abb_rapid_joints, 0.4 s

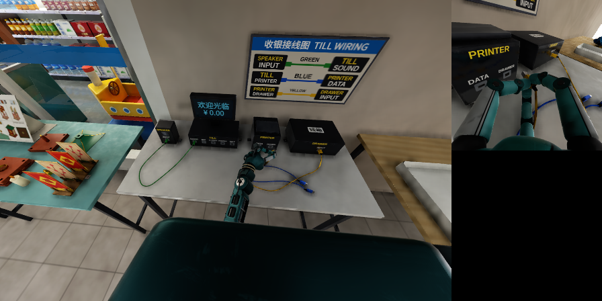R joints 104 15 81 -121 2 -128, -148 -577 896, -75 -64 -15, -57 75 -34, 2, tips 0 -1 145, 12 7 151, -11 6 151. Torso joints 595. Base. Head -85 50. Camera 37 -77 1488, 6 -64 -77, -100 -9 0
MoveAbsJ [104.0,15.4,81.3,-120.7,1.9,-128.0], vmax, fine, tool0;
g_MoveTo 1.8;
Set_thumb [0.0,-0.9,144.9];
Set_index [11.9,6.9,150.7];
Set_middle [-11.2,6.5,150.8];
Set_torso [594.9];
Set_base [0.0,0.0,0.0];
Set_head [-85.0,49.9];

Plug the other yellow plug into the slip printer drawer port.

MoveAbsJ [111.3,14.5,84.0,-118.2,24.6,-141.8], vmax, fine, tool0;
g_MoveTo 7.3;
Set_thumb [0.0,4.6,141.4];
Set_index [-13.0,-8.1,132.7];
Set_middle [13.7,-8.5,132.8];
Set_head [-84.9,49.9];
